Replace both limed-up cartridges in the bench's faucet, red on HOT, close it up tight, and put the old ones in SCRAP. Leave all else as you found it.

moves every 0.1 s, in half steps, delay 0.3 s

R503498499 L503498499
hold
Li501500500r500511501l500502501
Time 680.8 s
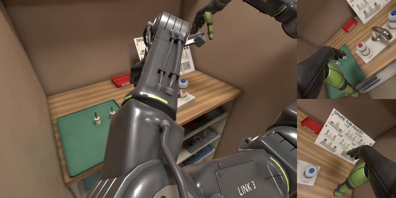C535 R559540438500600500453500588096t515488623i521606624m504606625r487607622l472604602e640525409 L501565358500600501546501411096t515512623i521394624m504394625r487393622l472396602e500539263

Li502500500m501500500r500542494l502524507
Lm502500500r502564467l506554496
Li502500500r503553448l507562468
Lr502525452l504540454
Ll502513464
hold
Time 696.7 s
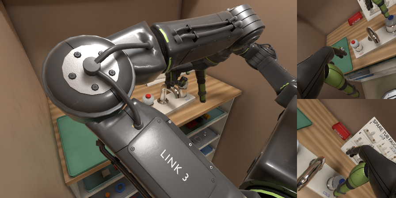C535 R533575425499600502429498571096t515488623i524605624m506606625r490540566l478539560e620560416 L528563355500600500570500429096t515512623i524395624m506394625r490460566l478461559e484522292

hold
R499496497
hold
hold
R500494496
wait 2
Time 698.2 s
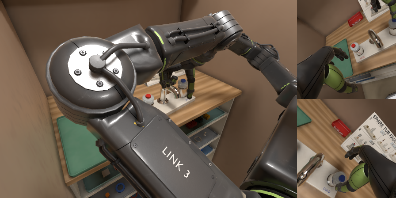C535 R536576426500600500430500571078t515500624i524590625m506594625r490540566l478539560e623560416 L521567364500600500570500429077t515500624i524410625m506406625r490460566l478461559e484522293

R522528509t500501500i500499500m500499500r500501500 L444532579t500499500i500501500m500501500l501500500
R513528505t500508500i500497500m500495499r500500499 L448540577t500492500i500503500m500505500l501500499
R508524502t500499500i500502500m500499500r500500501 L452548568t500502500i500498500m500501500r500500501l500500501
R503518499 L469550543t500502500
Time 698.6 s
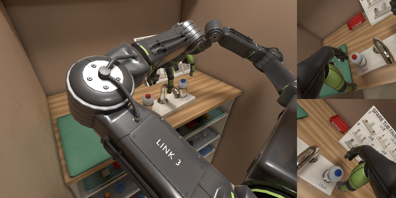C535 R543581430500600500430500571068t515506625i524587625m506590625r490540565l479539560e630564415 L508575383501600499570499429067t515494625i524413625m506410625r490460566l479461559e482531300

R501512498 L487544516
L497524501
hold
hold
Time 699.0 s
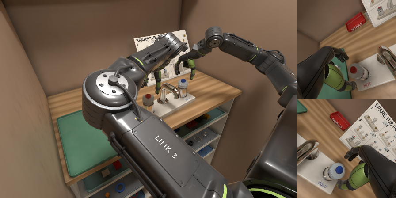C535 R544587431500600500430500571067t515507625i524588625m506588625r490540566l479539559e633566415 L499585395500600499570499429067t515494625i524412625m506412625r490460566l479461560e483539308

hold
hold
hold
R500498496 L499498497
L497498496
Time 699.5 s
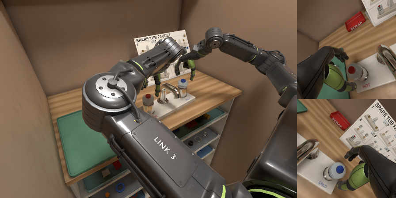C535 R544587431500600500430500571068t515506625i524588625m506589625r490540566l479539559e633567415 L499587395500600500570500429068t515495625i524412625m506412625r490460567l478461560e482541309

hold
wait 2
R496512498 L496510503
R491526500 L493522505
R491536500 L495536504
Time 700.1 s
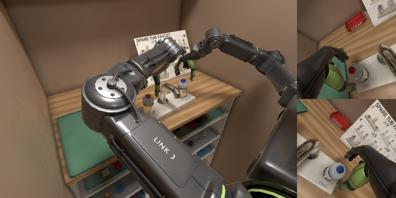C535 R544587431500600500430500571068t515506625i524588625m506589625r490540566l479539559e633567415 L499587395500600500570500429068t515495625i524412625m506412625r490460567l478461560e482541308

R496540498 L498544499
R500534496 L499538497
R501522494 L499524497
R502508496 L500510496
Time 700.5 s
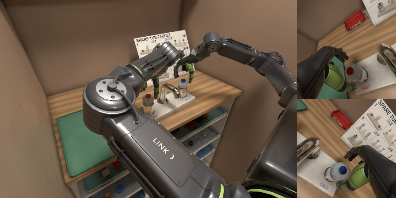C535 R543593431500600500430500571068t515506625i524588625m506589625r490540566l479539559e633569415 L498592397500600500570500429068t515495625i524412625m506412625r490460567l478461560e481544309

hold
hold
hold
Rt500510500i500488500m500488500 Lt500489500i500512500m500512500
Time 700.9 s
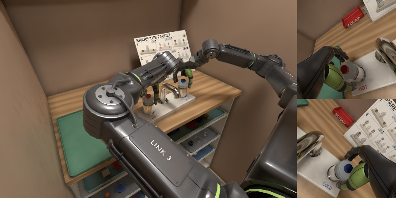C535 R543598431500600500430500571068t515506625i524588625m506589625r490540566l479539559e634571415 L498599396500600500570500429068t515495625i524412625m506412625r490460567l478461560e480547310

R499498497
Ri500489500m500488500 Lt500490500i500511500m500512500
Rt500499500i500493500m500492500 Lt500490500i500510500m500504500
Rt501506499i500498500m500498499r500500499 Lt500497499i500503499m500503499r500500499
Rt501519497i499493499m500493498r500500497l500500498 L502498496t501484497i499508498m500509497r500500497l501499498
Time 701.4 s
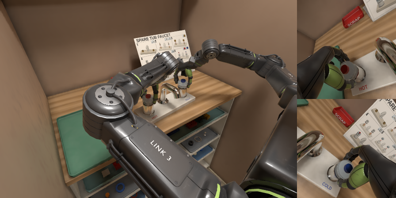C535 R543598431500600500430500571051t515513625i524578625m506578625r490540566l479539559e635571415 L498599396500600500570500429050t515486625i524422626m506421626r490460567l478461560e480547310

Rt502532493i499488497m500489496 Lt502473493i498513497m500514495l501500497
Rm500488496r500500497l501500497 Lt502470492i498515497m500516495r500500497
R499492497t503533492i499483496m499483495r500500497 L501492498t502469492i498518497m499518495r500500497l501500497
R499484497l501501497 L501486498r500500497
R498466499r500500497 L499472497r500500497l501500498e505484498
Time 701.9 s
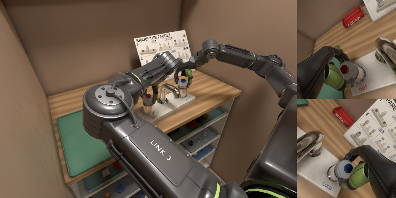C535 R543599431500600500430500571047t515514624i524576625m506576625r490540564l479539558e635571415 L498599397500600500570500429046t515484624i524424625m506422625r490460564l479461558e480547310

R500444500m500484495r500500497l500500498 L500454496r500500497l500500498e508476497
R497442519500498500500i498484497l500500498 L490446506e511480501
R489464557500496500500t503534491r500501497l500500498 L468462528500502500500i498516496r500499497l500500498e513496514
R482486588500496500500 L450480551499506497500e517510524
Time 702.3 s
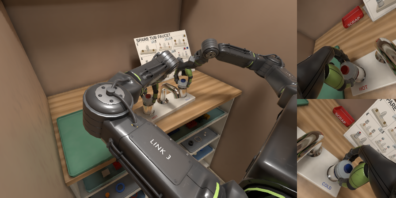C535 R542597432500600500430500571046t515514625i524575625m506575625r490540561l479540555e634570415 L498598397500600499570500429045t515484624i524425626m505423625r490460561l479461555e481546310

R481504598501494498500e470496505 L439500563499506497500r500499498l500499498e520522531
R484512597501494498500t503533491r500501499l500501499 L436514564500506500500
R485510596502494501500 L438518560502508501500
R486524585502494501500 L448536550502508501500t503468492r500499499l500499499
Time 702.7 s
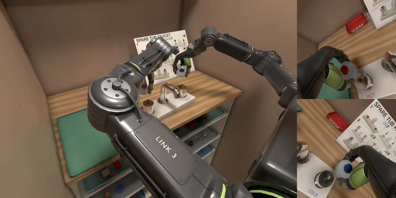C535 R541588443500600500428500570046t515515625i524575625m506575625r490540558l479540552e629568416 L491589403500600500569500427045t515484624i524425625m505423625r490460558l479461553e483544312

R488548568502494501500i498483496r499501499l500501499 L466562532502506501500
R492574543502494501500 L484580514504504502500e496558512
R498590517 L495588502r499498499l500499500
R501588498r500502499 L499576497
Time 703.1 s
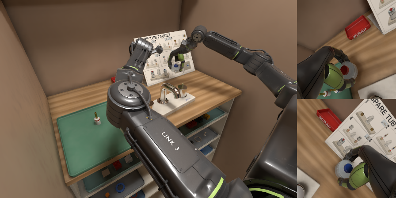C535 R537592464500600499425501566046t515515624i524575625m506575625r490541557l478541552e620568417 L478594416500600499565499424045t515484624i523425625m505423625r490459557l478460552e489552321

R503572495 L502558496
R502548496 L502536496
R502526496e500508500 L499522497
R500512496e500500500 L497512496
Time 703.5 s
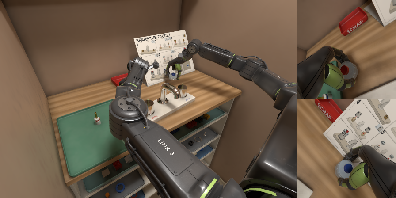C535 R536610470500600500423500564046t515515624i524575625m506575625r490542556l478542551e619576416 L476612419500600500563500422045t515484624i523425625m505424625r490457556l478458551e488563322

hold
L500498496
Lt501468492m501516496
hold
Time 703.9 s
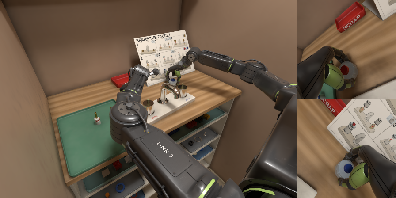C535 R536618470500600500423500564046t515515624i524575625m506575625r490543555l478542551e620578416 L476619419500600500563500422045t515484624i523425625m505424625r490457556l478458551e488567322

R499500497500498500500t501517498i499491499m500492498 Lt500483497i499508499m500508498
R499500497500496500500t500501500i500499500m500499500 Lt501500500i499500500m499500500
Rt500498500i500502500m500502500 Lt501502500i500498500m499498500
R499498497501502498500t500496500i500504500m500504500 Lt501504500i500496500m500496500
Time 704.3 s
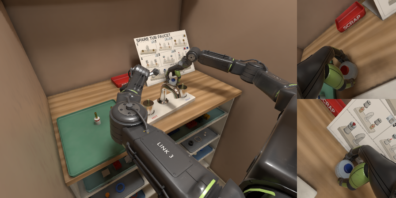C535 R536618470500600500423500564046t515515624i524575625m506575625r490543555l478542551e620578416 L476619419500600500563500422045t515484624i524425625m506423625r490457556l478458551e488567322

R501488498t500492500i500511500m500511500r500499502l500499501 L502490496t500509500i500490500m500490500r500501502l500500501
R501470498t500490500i500513500m500513500r500498506l501497503 L502474496t500511500i500487500m500488500r501503503l501502505
R502444496t500494500i500509500m500509500r500498504l501498505 L500452496t500507500i500491500m501493500r500501505l500501503
R500420496t500499500r500498507 L500434496t500502500r500501503l501502505
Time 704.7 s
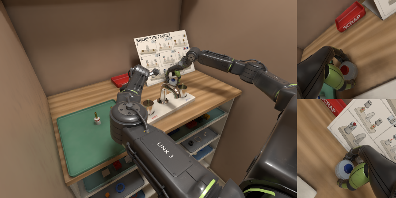C535 R536618470500600500423500564053t515511624i524578626m506578625r490543555l478542551e620578416 L476619419500600500563500422052t515488624i524422625m505420625r490457556l478458551e488567322

R499408488500502500500l500500502 L503420495t500499500r500499505l501501504
R502410474500504500500r500499505l500501503 L506416492500498500500r500501505
R508432450500506500500r500500502 L518428478498496499500t500499500r500501505l501501502e503458490
R514464424500506500500r500500502l500500503 L538450456500494500500l500500501e482460478
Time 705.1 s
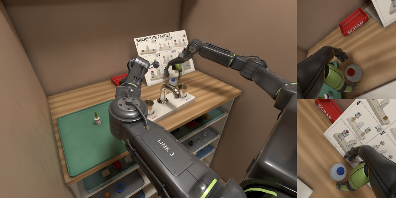C535 R536605470500600500423500564070t515504625i524589626m506589625r490540562l479539555e619574417 L476607419500600500563500423070t515496625i524411625m506411626r490459561l478460556e488562322

R518488408500506500500 L551474443500492500500l500500501e473470466
R516496403498506499500e546496494 L557490437500492500500
R516498403498506499500 L557498437500494500500
R515498404498506499500l501500501 L554500438500494500500
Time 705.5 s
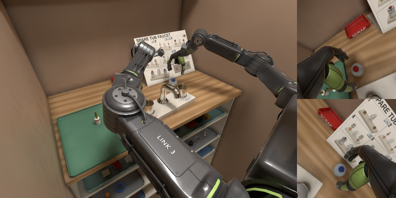C535 R538593458500600501426499567069t515505625i524589626m506589625r490540566l478540558e623569416 L482594413500600500566501425069t515495625i524411625m506411626r490460566l479461559e486553319

R512502419498504499500 L546500449498494499500
R508504441500502500500 L533504465
R505506464 L520506479
R501502485498500499500
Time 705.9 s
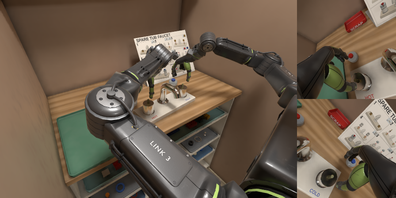C535 R542593437500600500429500571069t515505625i524589626m506589625r490540566l479539559e632569415 L494594400500600501570501428069t515495625i524411625m506411626r490460566l479461559e481549311

hold
L499498497500500500500
hold
R500506496t500502500i499499500m500498500 L500508496t500497500i500501500m500502500
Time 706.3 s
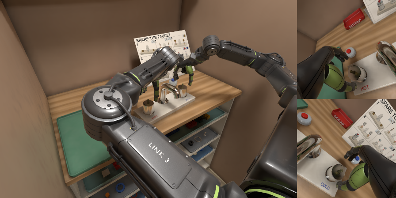C535 R543594431500600500430500571069t515505625i524589626m506589625r490540566l479539560e634569415 L498595397500600500570500429069t515495625i524411625m506411626r490460566l479461559e480549310

R499522497t500509500i499496500m500495500r500500498l500500498 L499524497t500492500i500504500m500504499r500500498l500500499
R501540498t500504500i499499500m500498500r500500499l500500499 L498540499t500497500i500502500m500502500r500500499l501500500
R501550498t500510500i500495500m500495500r500500498l500500498 L498550499t500501500m500499500r500500501e496518503
R501548498t500496500i500501500m500502500r500500501l500500501 L499548497i500499500m500498500r500500501e496520503
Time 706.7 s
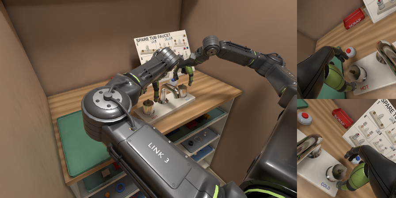C535 R543596431500600500430500571068t515506625i524588626m506588625r490540566l479539560e634569415 L498597396500600500570500429067t515494625i524412625m506412626r490460566l479461559e480549310

R500534496 L500534496m500499500e496520503
R500518496t500493500 L500520496e500512504
Rt500497500 L499506497
L501500498
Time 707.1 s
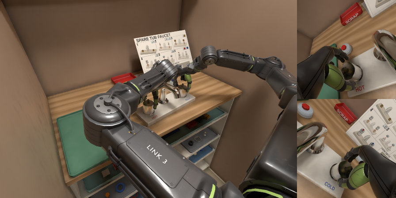C535 R543606431500600500430500571059t515511625i523585626m506585625r490540565l479539559e636573414 L498607397500600500570500429065t515493625i524413625m506412625r490460566l479461559e479553311

hold
R499498497
Rt500510500i500489500m500488500 Lt500489500i500511500m500512500
Li500512500
Rt500510500i500489500m500488500 Lt500489500i500511500m500512500
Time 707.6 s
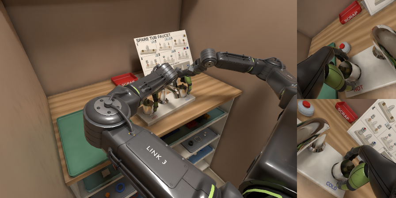C535 R543608431500600500430500571066t515506625i523587626m506587625r490540566l479539559e636574414 L498609396500600500570500429065t515493625i524413625m506412625r490460566l479461559e478555311

Rt500510500i500495500 Lt500490500i500505500
Rt500497500i500494500m500499500 Lt500501500i500501500m500501500
Rt501505499i500496499m500496499r500500499 Lt500494499i500504499m500504499r500500499l500500499
Rt501513498i499493499m500493498r500500497l500500498 Lt501486497i499508498m500508497r500500497l500500497
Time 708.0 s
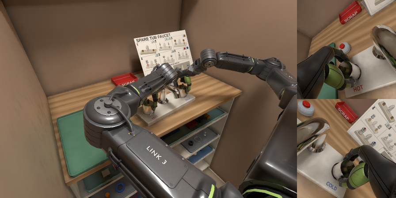C535 R543608431500600500430500571047t515514625i523576626m506576626r490540566l479539559e636574414 L498609396500600500570500429046t515484625i524424626m506423626r490460566l479461559e478555311

Rt502522496i499492498m500491497 Lt501480496i499510498m499510497
R502488496i499492498r500500497l501500497 L500488496r500500497
R501474498t501522496i499489498m500489497r500500497 L500472496t501479496i499511499m500511498r500500497l501499498
R499450497i499488498r500500497l501501498 L499446497l501499498
R499426497500502500500m500488497r500500497l500500498 L499422497500502500500i499511498r500500497l501499498
R503414504500508500500r500500497l500500498e483466503 L501412507500508500500r500500497l500500498
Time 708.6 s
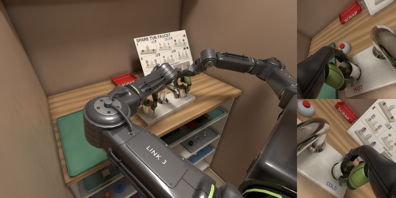C535 R543608431500600500430500571044t515515624i524574625m506574625r490540563l479539557e636574414 L498609396500600500570500429043t515483624i524426625m506424625r490460563l479461557e478555311

R511414514500518500500e483464503 L498418526500516500500
R522438531500526500500m500489497r500501497l500501498e496474500 L494446551500524500500m499511497r500499497l500500498
R534478553500530500500 L490482578500530500500
R541506566501530498500 L488510590501532498500
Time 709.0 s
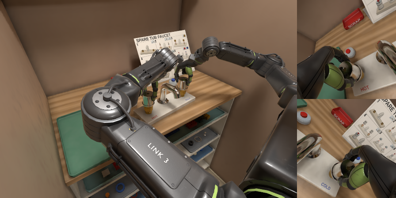C535 R543594432500600500432500573044t515515625i524574625m506574625r490540560l479540555e633569415 L498594397500600500568500427043t515484624i524426626m507424626r490460560l479460554e480548310

R541514566501530498500r499501499l500501498 L489514593501532498500r500499499l500499499
R535526554502530501500 L487524583503532499500
R527550539502530501500 L491544567503530499500
R516570522503526499500r500502499 L492568546502524501500r499499499l500499499
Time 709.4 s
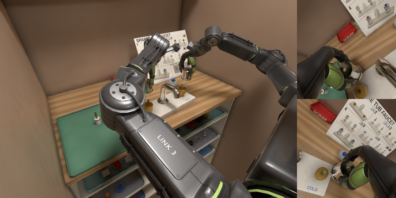C535 R550587443500600500449501586044t515515625i524574625m506574625r490541557l479541553e634566415 L495588413500600499552499414043t515484624i524426625m506425626r490459557l479460552e488550319

R507582508501518498500 L496586521502516501500
R501576498500508500500 L496586503502510501500
R500556496e509514500 L497566496e488534494
R500538496 L501544494e494518495
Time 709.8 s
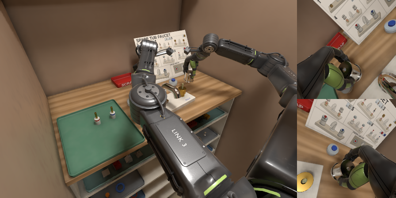C535 R556598453500600500469500595044t515515625i524574625m506574625r490542556l478542551e637570414 L493598429500600499532499405043t515484624i524426625m506425626r490458557l478459551e500559330

R502522496 L503526495503500499500
R502512496 L502514496
hold
hold
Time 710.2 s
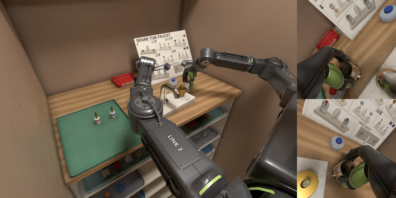C535 R556612453500600500472500596044t515515625i524574625m506574625r490543556l478542551e638574414 L492613429500600499527499404043t515484624i524426625m506425626r490458556l478458551e498567330

Rt501517497i499491498m500491498 L499500497500498500500t501483497i499508499m500509498r500499500
R499498497t500507499i500497499m500497499 Lt500494499i500503499m500503499
Rt500499500i500501500m500501500 Lt500501500i500499500m500499500r500501500
R499494497t500497500i500503500m500503500 L500496496t500503500i500497500m500497500r500501500
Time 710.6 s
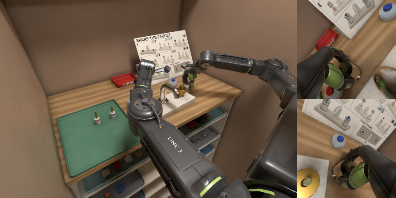C535 R556614453500600500472500596044t515515625i524574625m506574625r490543556l478542551e638575414 L492615429500600500527500404043t515484624i524427625m506425625r490458556l478458551e497568329

R499484497t500496500i500505500m500505500 L500480496500502500500t500504500i500495500m500495500
R499470497t500489500i499514500m500514500r500499502l500499501 L500458496500504500500t500511500i500486500m500487500r500501502l500501501
R499450497500502500500t500491500i500511500m500511500r500498506l501498505 L501432494500512500500t500508500i500488500m500490500r500501506l501502505
R500434496500506500500t500496500r500499505l500499504 L502416492500524500500t500505500i500492500r500501505l500502504
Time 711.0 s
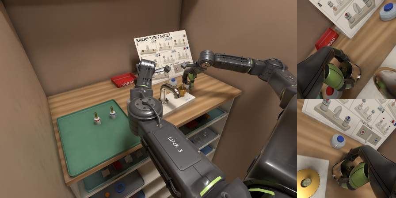C535 R556614453500600500472500596049t515512625i524576625m506576625r490543556l478542551e638575414 L492615429500600500528500404048t515487624i524424625m506423625r490458556l478458551e498568329

R497430492502522501500t500501500i500501500r500499503l500499503 L505424478500542500500m500499500l501502506
R495434488503540499500r500498503l500500502 L507444463500558500500t500499500r500500502
R485450477501550498500r500498504e441470510 L504468453501564498500r500500502l501501504e466490474
R479468467500552500500e437472508 L505486446501564498500r500500502e463492472
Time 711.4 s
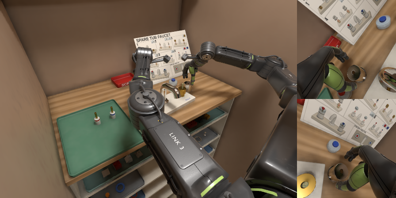C535 R556603453499600500476500597069t515504625i524588625m506588625r490541561l478540555e637572414 L493600429500600500515500401067t515495624i524412625m506412625r490460561l478460555e499562330

R477484461500552500500l500500502e437472504 L507494443501564498500r500500502e469498477
R478494460500550500500r500501501e436470501 L510496445501564498500r500500502
R477496457501550498500r500501501e439456496 L509498446500564500500r500500502
R474498455498550499500r500501501l501500501e438434489 L508500444500564500500
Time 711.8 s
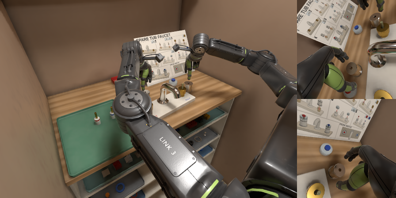C535 R552594447499600500513500599067t515506625i524587626m506588625r490539565l478540557e625567416 L494594419500600500468500405067t515494624i524412625m506412625r490460564l479461559e491559324

R472498454500548500500l501500501e438426482 L508500437501564498500r500500501
R473498452500544500500e439436478 L508498432501560498500
R480500460500532500500l500499501e454456481 L508504441498546499500
R487502473500518500500e468478488 L508506454497530501500
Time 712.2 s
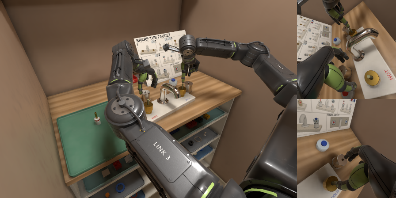C535 R547594438500600500550501587067t515506625i524587626m506588625r490540566l478540558e612556415 L496594408500600501427500431066t515494624i524412625m506412625r490460566l479461559e487561321

R493502487500508500500 L506504474497516501500
hold
hold
hold
